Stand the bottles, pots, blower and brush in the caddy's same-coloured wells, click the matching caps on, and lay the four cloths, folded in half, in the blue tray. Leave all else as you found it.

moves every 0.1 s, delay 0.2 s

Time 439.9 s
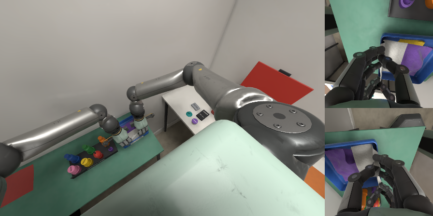C555 R465680329500599485557488419000t500492645i523495644m500507649r477500645e532579348 L442680313514599495445512582000t500508646i523505645m500491649r477502645e391579262

R496505507498500498500 L496505507497500499500
R496505506498500498500 L496505507497501499500
R496506507498499497500 L495505507497501499500
R496506507497499497500 L495506506497500498500
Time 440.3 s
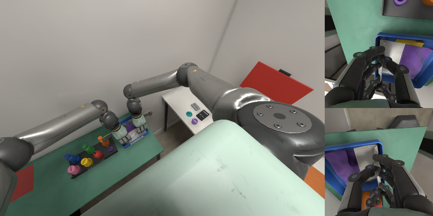C555 R463682332504598481556482420000t500492645i523495644m500507649r477500645e526579346 L440682317517598489446518582000t500508646i523505645m500491649r477502645e396579266

R496505506498500498500 L496506506497500498500
R496505505499500499500e485498496 L496505505498500499500
R497505504499500499500e485496496 L498505504499500500500
R498504504e487498496 L498504504
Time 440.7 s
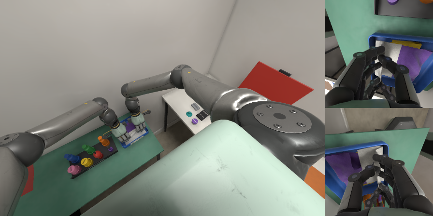C555 R461685335508597477556477421000t500492645i523495644m500507649r477500645e520580344 L439685320519597485447523581000t500507646i523505645m500491649r477502645e401580270

R498504503 L498504504500500500500
R498504504500500500500 L497504503
R498505504 L497505503499500500500
R497504503 L497504504
